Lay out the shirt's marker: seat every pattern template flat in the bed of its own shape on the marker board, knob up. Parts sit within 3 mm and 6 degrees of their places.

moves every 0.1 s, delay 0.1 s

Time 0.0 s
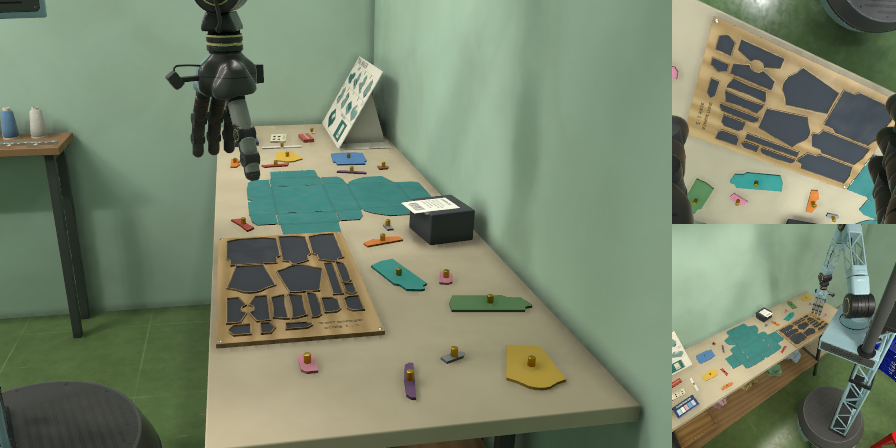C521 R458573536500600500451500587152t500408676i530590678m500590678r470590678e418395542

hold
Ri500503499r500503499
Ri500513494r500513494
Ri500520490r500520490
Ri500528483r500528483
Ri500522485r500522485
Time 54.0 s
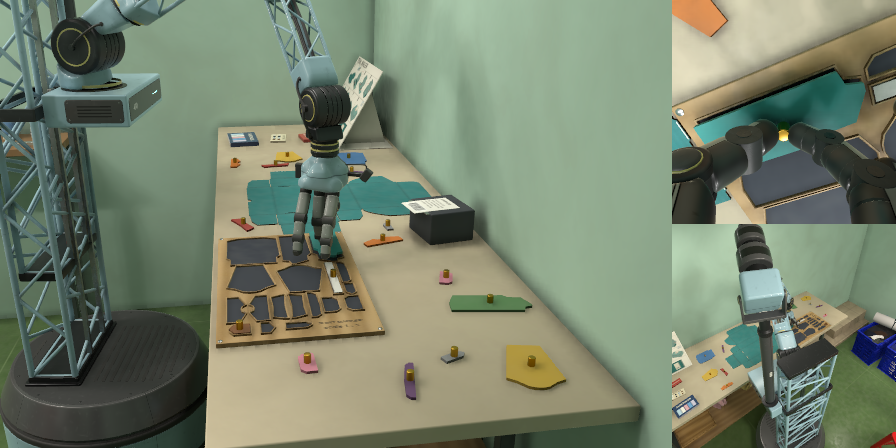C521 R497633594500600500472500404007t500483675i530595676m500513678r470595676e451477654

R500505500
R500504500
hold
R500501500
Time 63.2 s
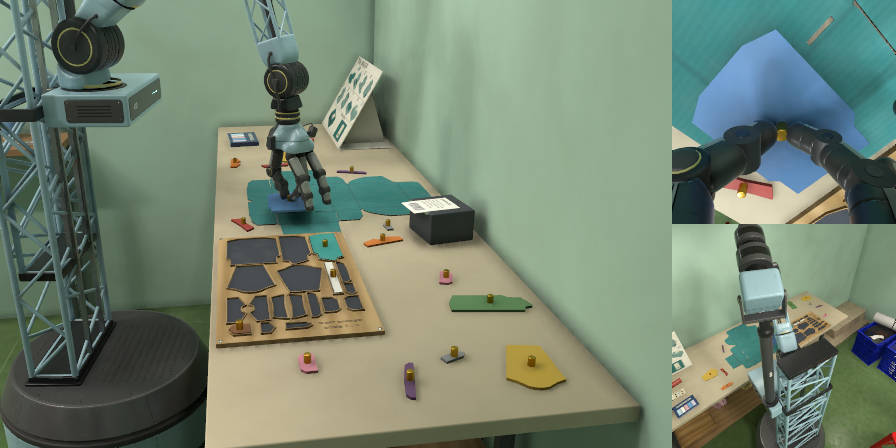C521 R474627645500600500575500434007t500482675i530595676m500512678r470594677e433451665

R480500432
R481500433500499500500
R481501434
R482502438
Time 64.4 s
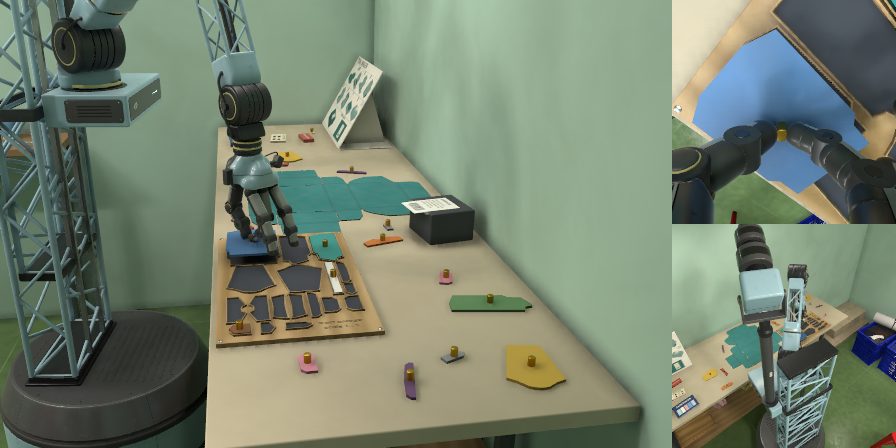C521 R458630589500600500576500435007t500482675i530595676m500512678r470594677e421458626

R501504500500498500500
R501508499500497500500
R501509499
R500507500
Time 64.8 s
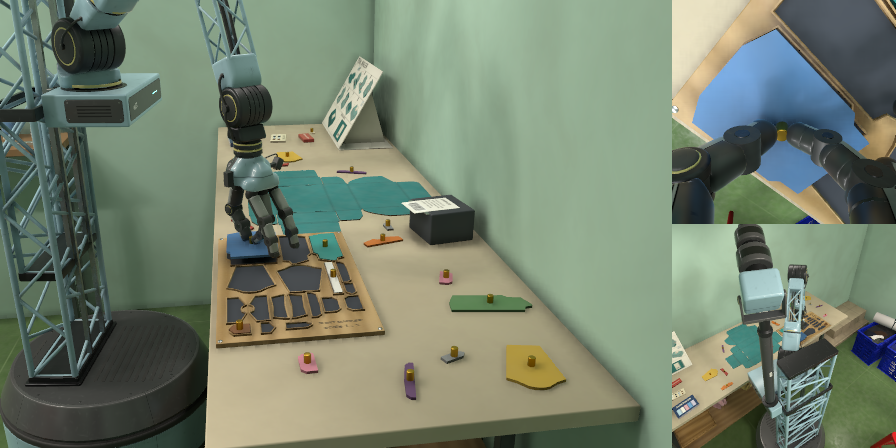C521 R458632589500600500578500437007t500482675i530595676m500512678r470594677e422459625

R500506500
R500505500
R500503500
R500502501
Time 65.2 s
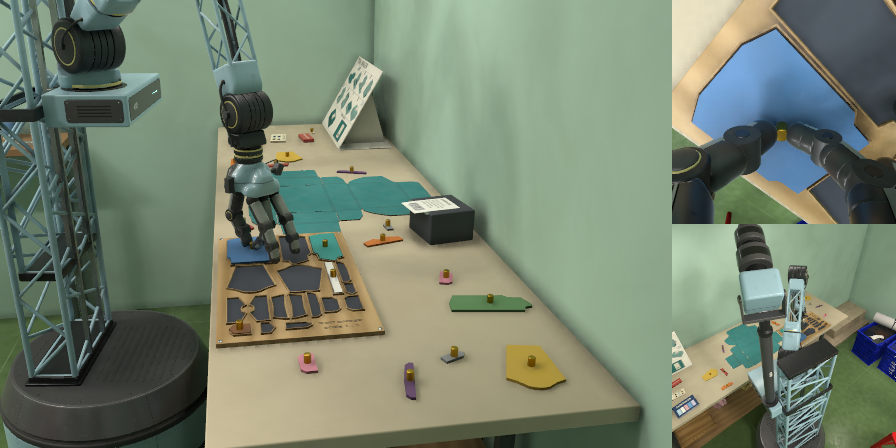C521 R458635589500600500578500437007t500482675i530595676m500512678r470594677e423461624

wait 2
R500500500t500507497m500490496
Rt500502499m500497499
R500499500t500499500m500501500
hold
R500499500t500499500
R500498500t500499500m500500499
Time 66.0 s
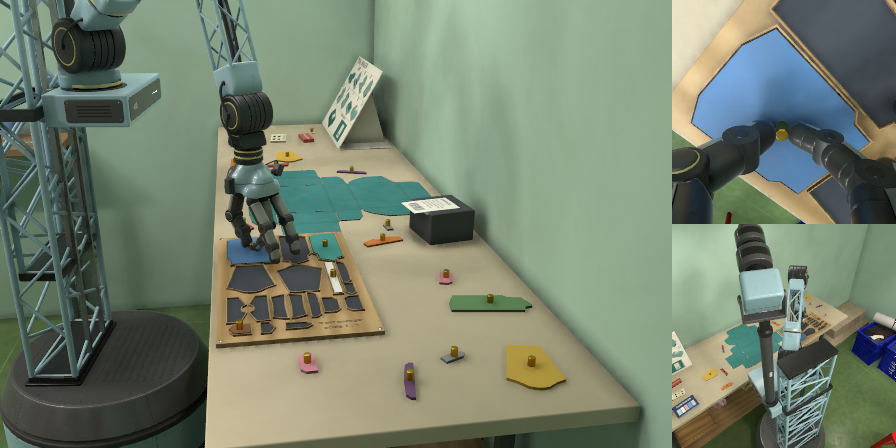C521 R458635589500600500578500437010t500481675i530595676m500514678r470594677e423461624

R500496500t500497500m500503500
R499494501t500492500i500510495m500509500r500510495
R499492504t500491500i500517491m500512500r500519489
R498490509t500493500i500517490m500509500r500523487
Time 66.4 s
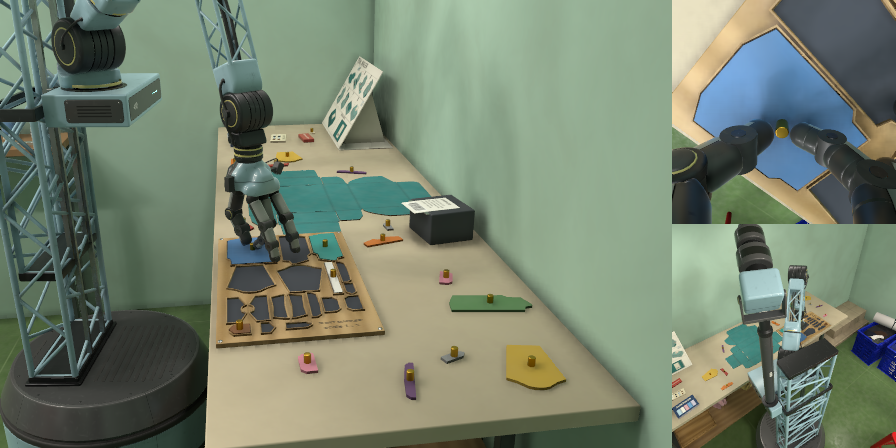C521 R458633589500600500578500437019t500476676i530600674m500519678r470599674e422459625

R495489520500499500500t500497500i500516489r500519487
R492489531i500514489r500512491
R489492544i500511492r500507494
R488495551500499500500i500507495r500505496
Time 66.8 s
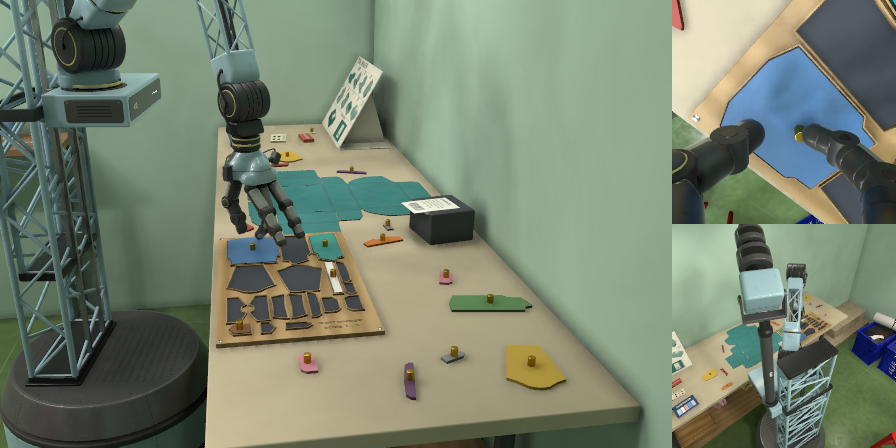C521 R456629599501600500578499438031t500472676i530620661m500526678r470621660e421453633

R487499556500498501500
R487501555
R487504551501498501500
R489504544i500501499
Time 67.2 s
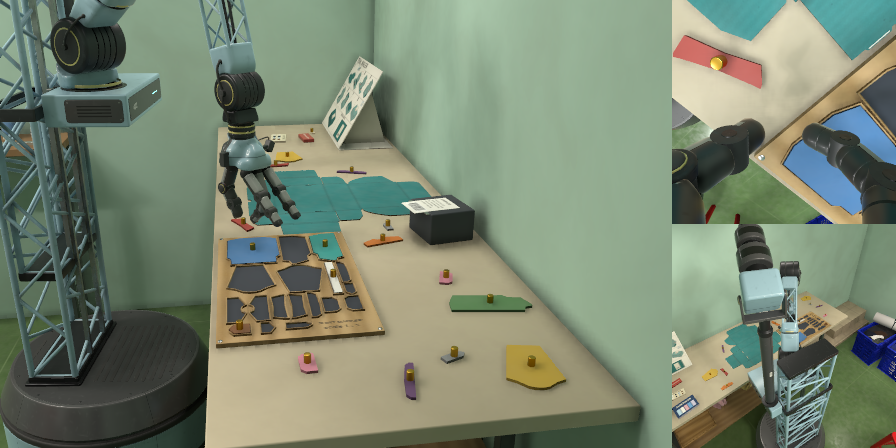C521 R451629618500600499579499439031t500472676i530624658m500526678r470625657e422450642

R492505534501499500500i500502498
R495506525
R496506514
R498504506
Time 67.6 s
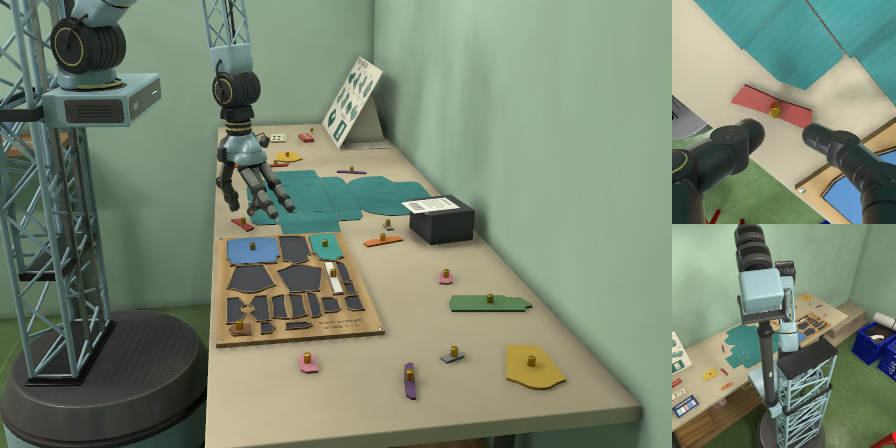C521 R447631634500600500580500440031t500472676i530623659m500526678r470625657e425449648

hold
R500500501
hold
hold
R500505500t500501500i500502498m500498500
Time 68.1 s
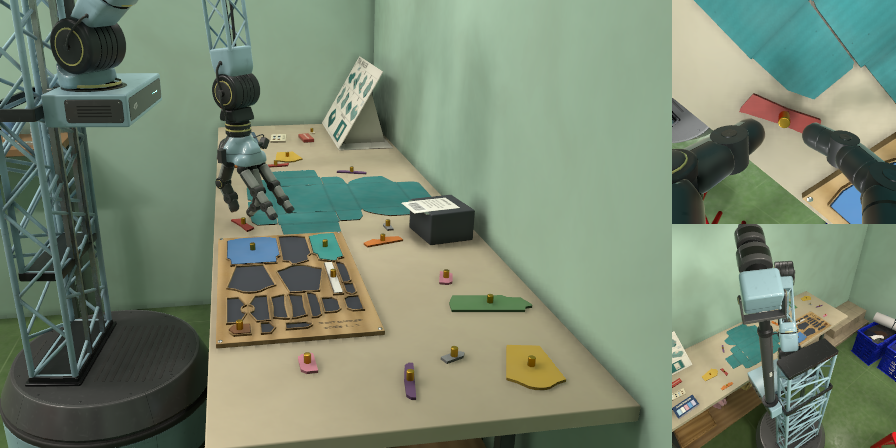C521 R447632635500600500580500440031t500472676i530623659m500526678r470625657e425449648

R499511500t500505500m500495500
R499513500
R500512500m500495500
R500508500t500504500m500495500
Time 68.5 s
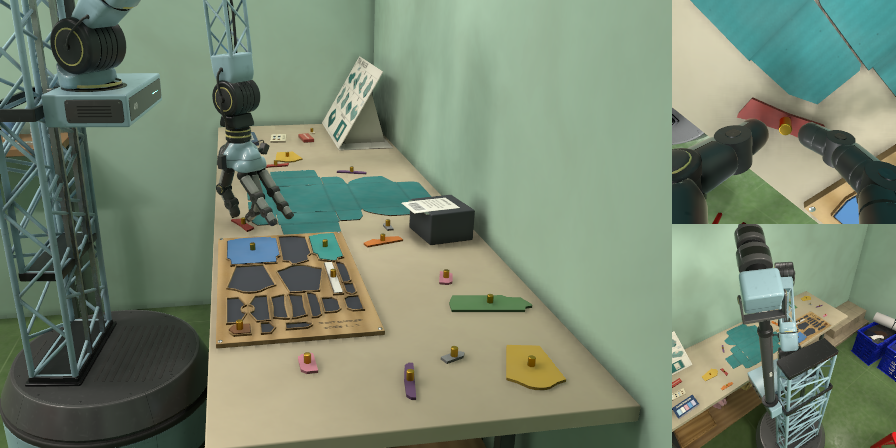C521 R446636635500600500580500440023t500475676i530622659m500522678r470625657e427452646

R500505500t500504500m500495500
R500502500t500504500m500495500
Rt500504500m500495500
Rt500504500m500495500
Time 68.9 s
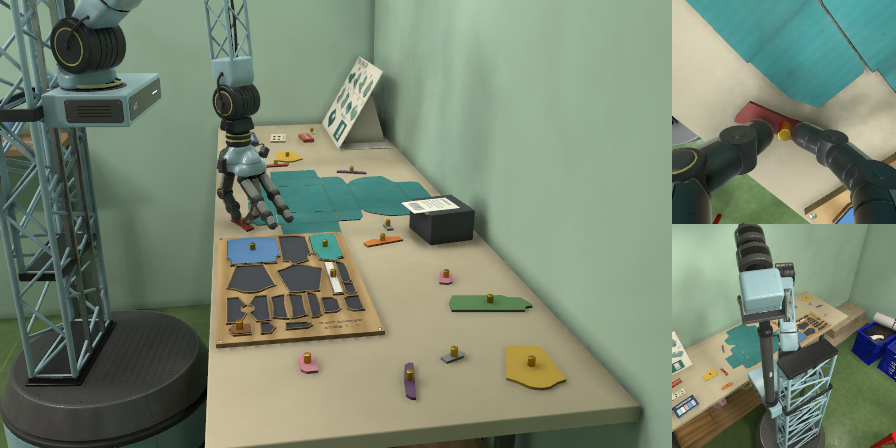C521 R446637635500600500580500440014t500479676i530622660m500516678r470625657e429454645

Rt500504500m500499500
Rt500504500m500501500
R500500500t500502499i500502498m500495498
R500498500t500504498i500499500m500489496r500497503
R500494499t500507497i500495504m500483493r500492507
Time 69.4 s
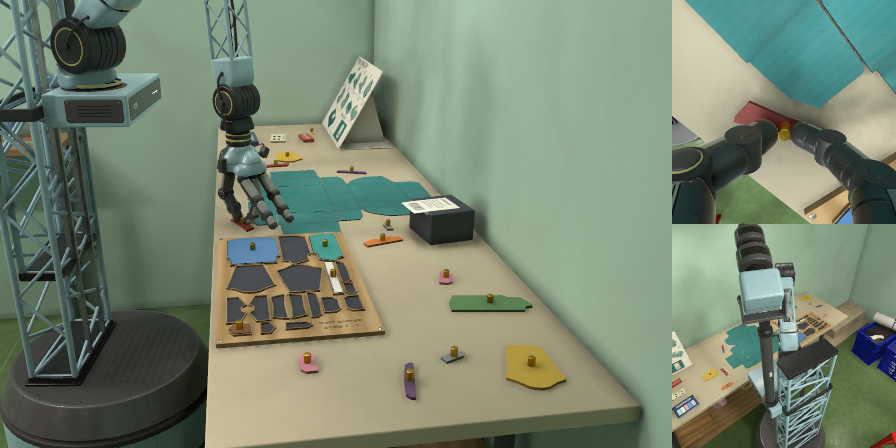C521 R447637635500600500580500440008t500482676i530620661m500514678r470624657e429454645

R501489496t500508497i500493506
R503485490500501500500i500494505r500491507
R508483479500502500500t500509496i500495503r500491507
R512483467500504500500i500496503r500492506
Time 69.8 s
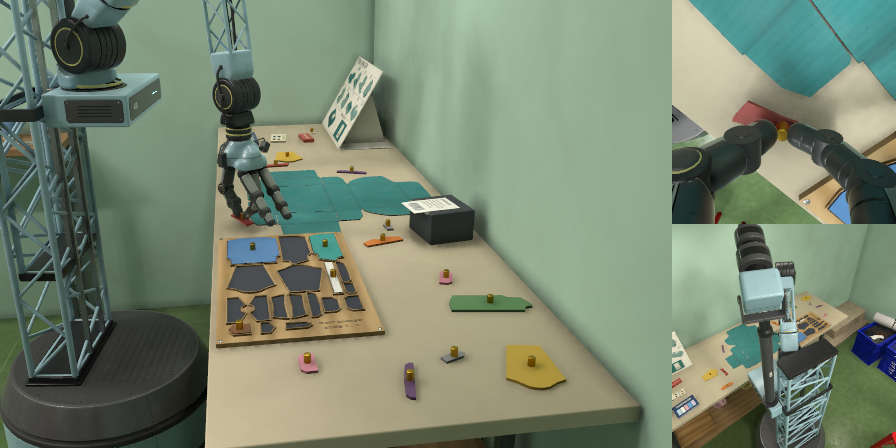C521 R448632631500600500579500439007t500482675i530611668m500512678r470614666e425450646

R516486454500505500500i500498501r500493504
R519491445500506500500i500501499r500497502
R521496441500507500500r500498501
R521498440499507500500i500497502r500495503
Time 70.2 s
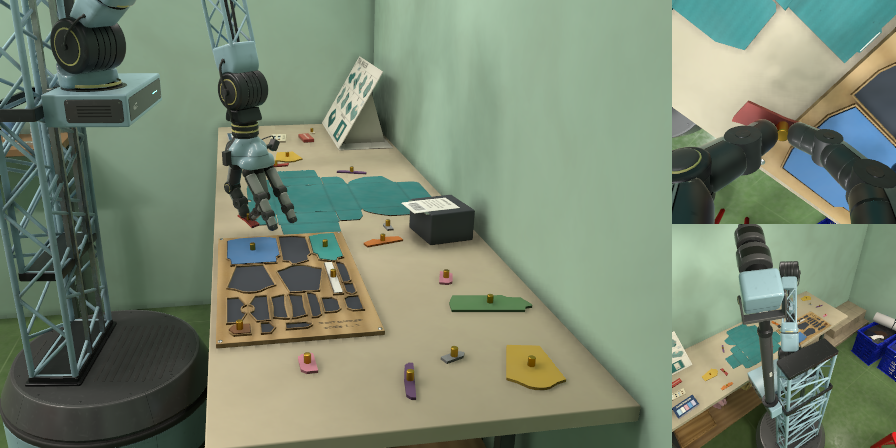C521 R456628610500600501574500433007t500483675i530608670m500513678r470608670e422451638

R521500441499507500500i500495503r500496502
R521500441499506500500r500496502
R521500441500506500500i500498501r500497502
R521500441500507499500i500498501r500496502
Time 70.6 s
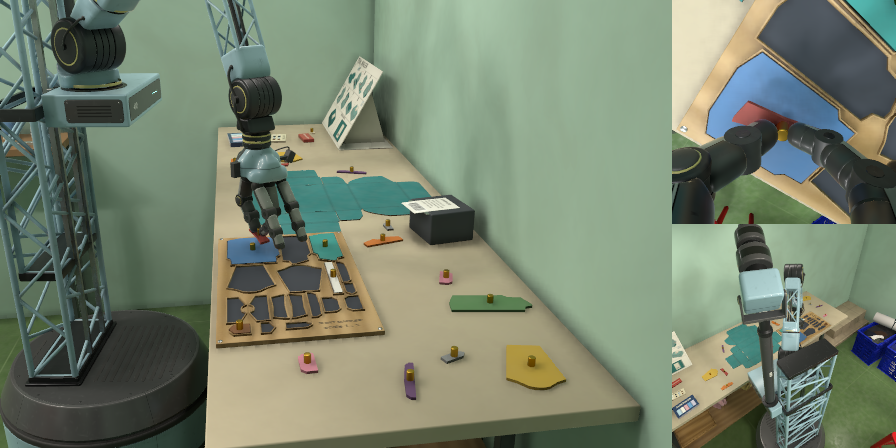C521 R465627586499600501568501426007t500483675i530603673m500513678r470603673e425459629

R521500441499507499500
R521500441499507499500
R521500441499507499500i500498501r500498501
R521500441499507500500
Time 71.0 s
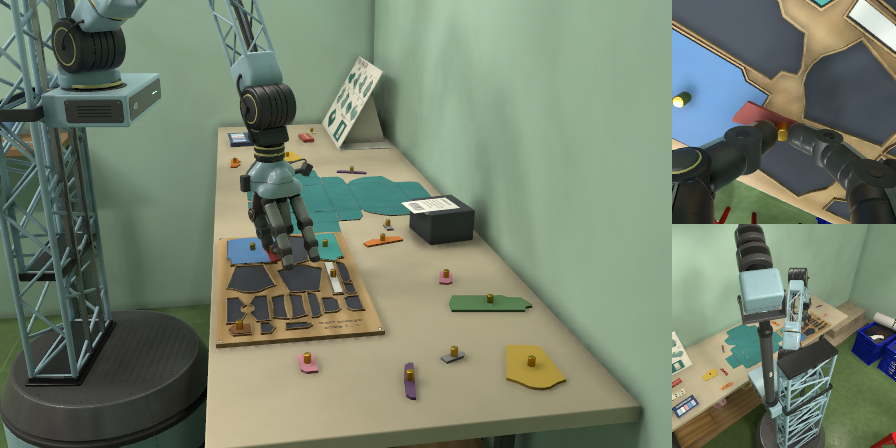C521 R473627562500600501560501420007t500483675i530602673m500513678r470599675e427469619

R521500441499506500500
R522501443499506499500
R518503446499506499500i500498501r500499500
R516504453499505499500
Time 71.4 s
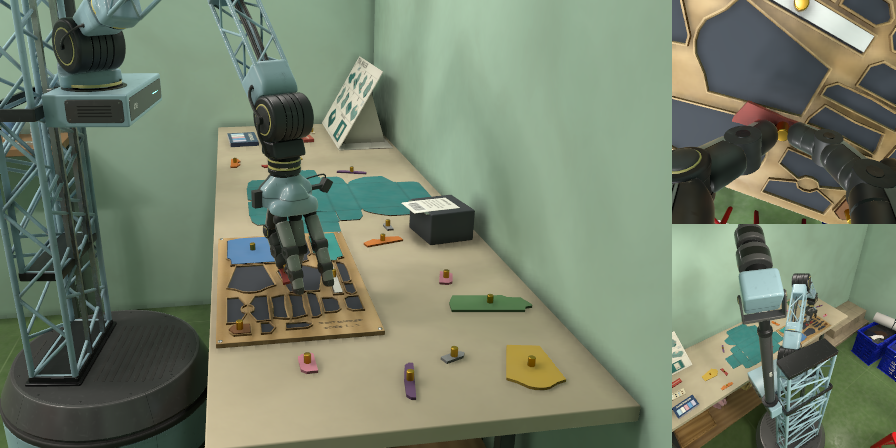C521 R482628538499600501552501415007t500483675i530601674m500513678r470598676e430484609

R513505465499504499500
R509505476499503499500m500486495r500498501
R505504486
R503503493
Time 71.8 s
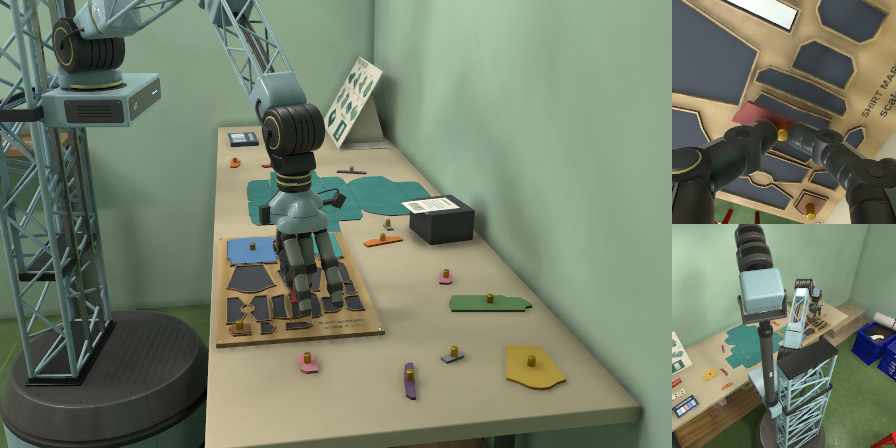C521 R486630527500600500548501413007t500483675i530599675m500513678r470596676e432494603

R501501497
hold
hold
hold
R500504500
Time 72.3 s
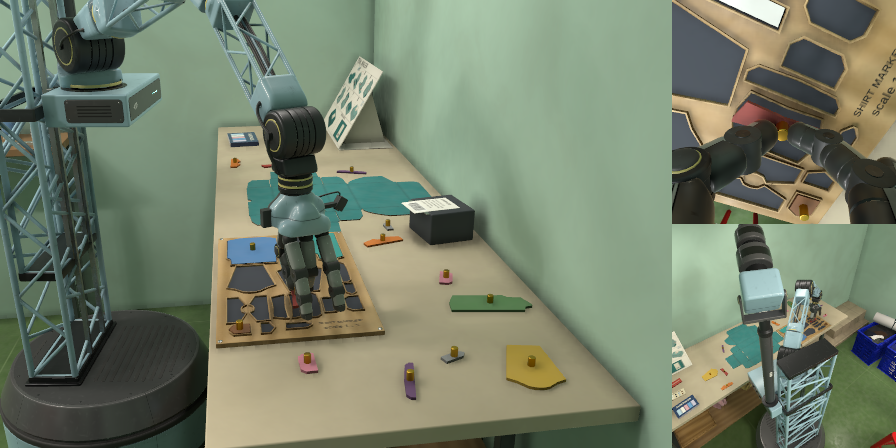C521 R487630526500600500549500413007t500483675i530599675m500513678r470595676e432494603

R500508500
R500510500
R500508500
R500506500
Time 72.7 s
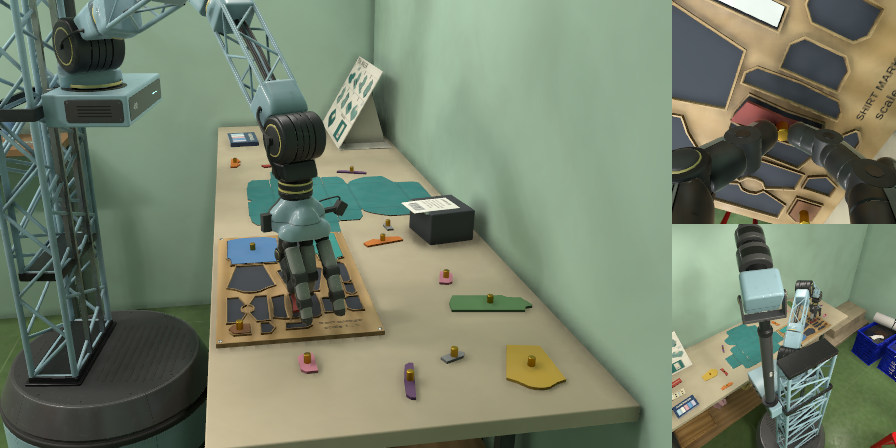C521 R487633526500600500549500413007t500483675i530599675m500513678r470595676e432496602

R500505500
R500504500
hold
R500501500
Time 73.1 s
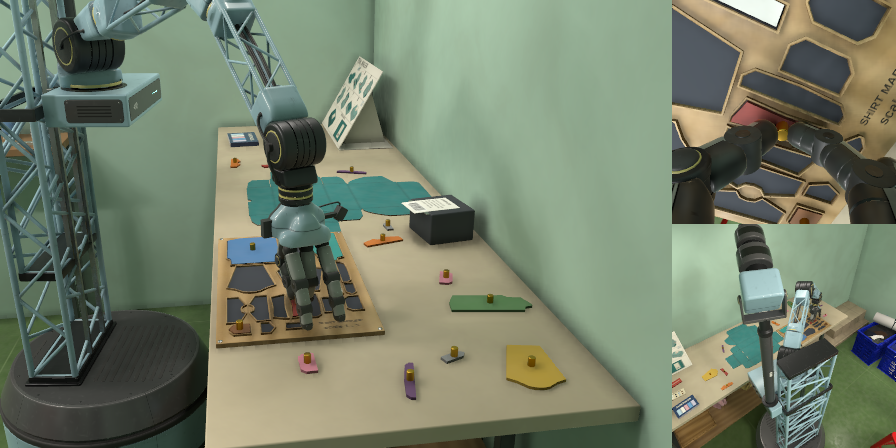C521 R487635526500600500549500413007t500483675i530599675m500512678r470595676e432498602

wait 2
R500500500t500504498m500493497
Rt500501500m500499500
Rt500499500m500501500
hold
R500499500t500499500m500501500
R500498500t500499500m500501500
R500496500t500495500i500502499m500505500r500502499
R500494501t500490500i500513492m500512499r500515491
